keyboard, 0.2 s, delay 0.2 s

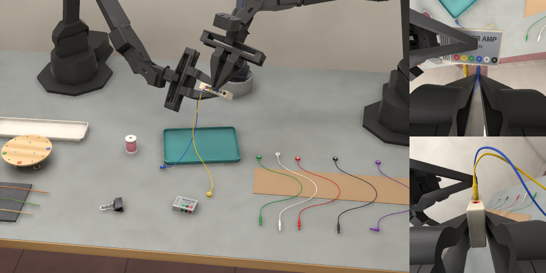R 33 804 1253, 87 4 -48, -34 76 -56, 14. L 32 763 1216, -42 71 -57, 85 8 -53, 5. Camera 1005, 1 60 80, 100 -1 0

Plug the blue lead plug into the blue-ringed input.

R> x10 L> d1 f1 w1 x5
